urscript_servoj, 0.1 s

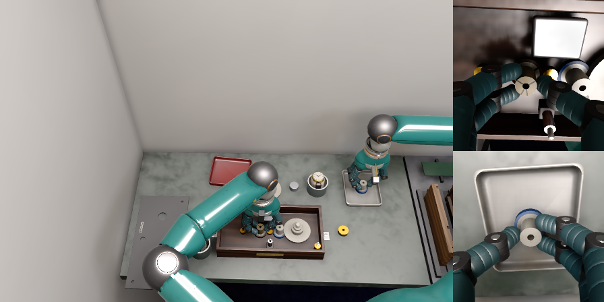R joints 125 85 -81 114 105 -88 -4, 482 -244 838, -1 1 -100, 49 87 0, 13, tips 0 -16 145, 12 14 147, -12 15 147. L joints 133 59 -84 105 -74 87 -45, 492 84 844, -1 0 -100, -50 -87 0, 13, tips 0 15 146, 12 -14 147, -12 -15 146. Torso joints 294. Base. Camera -27 391 1963, 56 -24 -79, -45 -89 -4
servoj([2.1857, 1.4807, -1.4153, 1.9955, 1.8254, -1.5351, -0.0637]) # right
rq_move(228) # right
set_thumb([0.000, -0.016, 0.145]) # right
set_index([0.012, 0.014, 0.147]) # right
set_middle([-0.012, 0.015, 0.147]) # right
servoj([2.3191, 1.0260, -1.4619, 1.8330, -1.2927, 1.5176, -0.7921]) # left
rq_move(229) # left
set_thumb([0.000, 0.015, 0.146]) # left
set_index([0.012, -0.014, 0.147]) # left
set_middle([-0.012, -0.015, 0.146]) # left
set_torso([0.294])
set_base([0.000, 0.000, 0.0000])

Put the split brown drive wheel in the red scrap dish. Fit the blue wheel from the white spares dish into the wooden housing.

rq_move(255) # right
set_thumb([0.000, -0.015, 0.145]) # right
set_index([0.012, 0.013, 0.147]) # right
set_middle([-0.012, 0.014, 0.147]) # right
rq_move(255) # left
set_middle([-0.012, -0.010, 0.146]) # left
set_base([0.000, 0.000, -0.0001])
